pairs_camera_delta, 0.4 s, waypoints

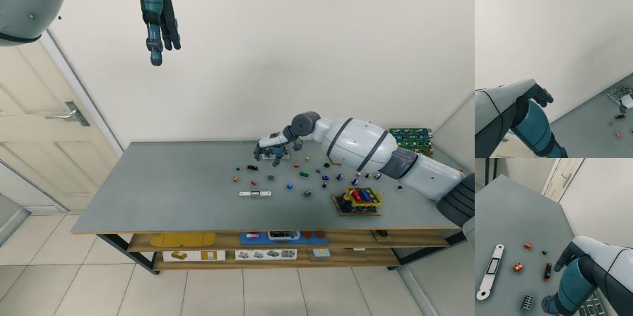R 136 12 791, 0 72 70, -90 -31 32, 38, tips 21 18 153, 21 98 154, 8 54 92. L -168 -257 399, -1 72 70, 2 70 -72, 119, tips 21 14 152, 30 -130 154, 6 -130 154. Base. Camera 646, 0 -72 -70

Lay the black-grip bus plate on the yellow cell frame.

R: position x=-57 y=-5 z=+36 rotation rx=+0.1 ry=-6.9 rz=-6.8 grip=+1 thumb thumb_x=+0 thumb_y=+0 thumb_z=+0 index index_x=+0 index_y=+0 index_z=+0 middle middle_x=+0 middle_y=+0 middle_z=+0 | L: position x=-1 y=-1 z=-1 rotation rx=+0.1 ry=+0.2 rz=-0.2 | base forward=+0 left=+0 turn_left=+0.0
